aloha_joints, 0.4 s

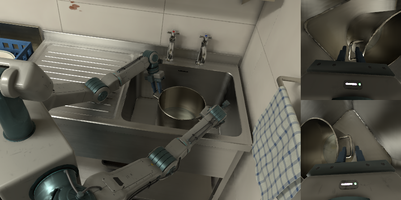R joints 60 -9 34 18 -66 -9, 883 -49 189, 43 40 -81, 28 -91 -30, 28. L joints 60 9 38 25 -96 13, 806 278 184, 7 -34 -94, 28 -89 35, 28. Torso joints 651. Camera 22 -548 1197, 48 54 -69, 79 -61 7
[1.054, 0.156, 0.655, 0.437, -1.677, 0.220, 0.25, 1.053, -0.150, 0.596, 0.313, -1.147, -0.154, 0.25, 0.651]

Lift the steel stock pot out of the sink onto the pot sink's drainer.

[1.049, 0.193, 0.558, 0.658, -1.598, 0.155, 0.25, 1.091, -0.137, 0.449, 0.424, -1.039, -0.207, 0.25, 0.651]
